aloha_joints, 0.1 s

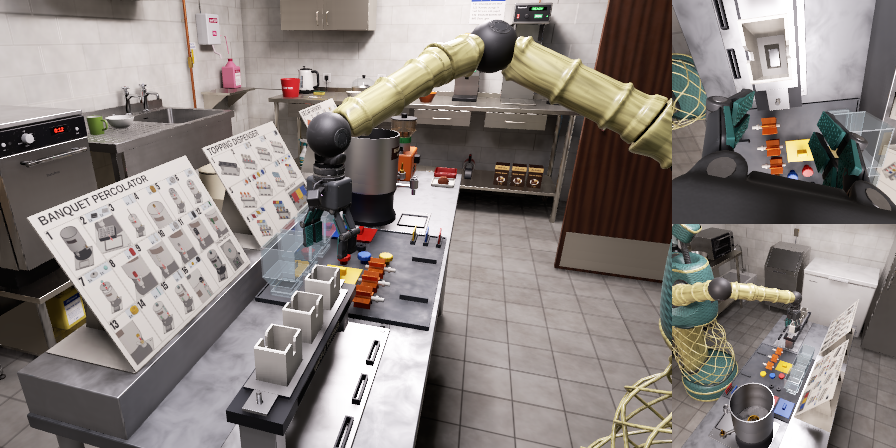R joints 117 19 53 84 -59 -69 -12, 838 -30 208, 0 1 -100, 88 -47 -1, 82. Torso joints 616. Base. Camera 642 829 614, 19 -91 -38, -98 -21 0
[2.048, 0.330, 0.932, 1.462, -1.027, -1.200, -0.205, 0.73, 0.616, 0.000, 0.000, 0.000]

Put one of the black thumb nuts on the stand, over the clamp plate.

[2.065, 0.400, 0.884, 1.505, -1.037, -1.176, -0.129, 0.44, 0.616, 0.000, 0.000, 0.000]
